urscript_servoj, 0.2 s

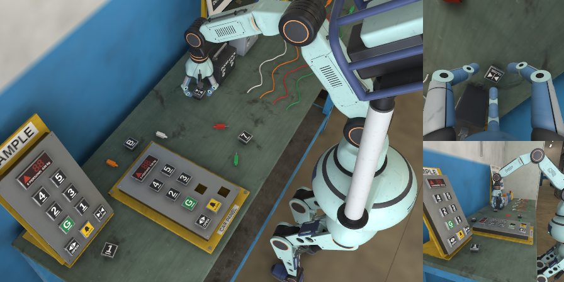R joints -3 30 87 0 55 0, 536 26 64, -1 1 -100, 100 5 -1, 57, tips 0 -37 146, 32 18 147, -31 18 146. Torso joints 268. Base. Camera -20 957 1263, 28 -51 -81, -87 -50 2
servoj([-0.0456, 0.5205, 1.5216, -0.0007, 0.9602, -0.0073])
rq_move(152)
set_thumb([0.000, -0.037, 0.146])
set_index([0.032, 0.018, 0.147])
set_middle([-0.031, 0.018, 0.146])
set_torso([0.268])
set_base([0.000, 0.000, 0.0000])

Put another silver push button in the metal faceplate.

servoj([-0.0240, 0.5429, 1.4868, -0.0042, 0.9663, -0.0258])
set_index([0.033, 0.018, 0.147])
set_middle([-0.032, 0.018, 0.147])
